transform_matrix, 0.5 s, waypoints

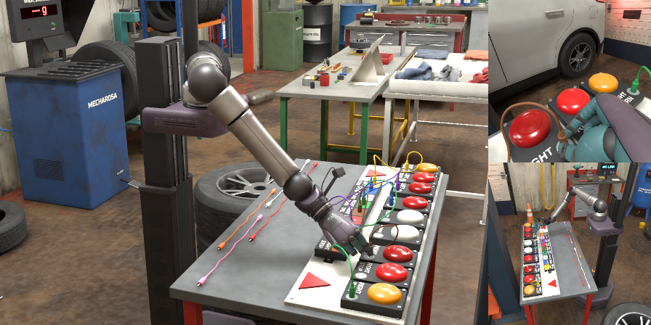R 636 -281 57, 55 35 -76, 57 -82 5, 0, tips 14 36 124, 16 56 126, 7 45 62, -10 43 56, -22 42 51. Base. Camera 877 -1640 764, -37 87 -33, 92 38 -2
matrix: 0.602 0.575 0.555 0.636 0.461 -0.817 0.347 -0.281 0.653 0.047 -0.756 0.057; gripper: 0.000; thumb: 0.014 0.036 0.124; index: 0.016 0.056 0.126; middle: 0.007 0.045 0.062; ring: -0.010 0.043 0.056; little: -0.022 0.042 0.051
base: 0.000 0.000 0.000

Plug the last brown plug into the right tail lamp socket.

matrix: 0.645 0.575 0.503 0.637 0.449 -0.818 0.360 -0.279 0.618 -0.007 -0.786 0.063; gripper: 0.012; thumb: 0.015 0.026 0.125; index: 0.015 0.067 0.125; middle: 0.007 0.045 0.064; ring: -0.010 0.042 0.058; little: -0.021 0.042 0.051
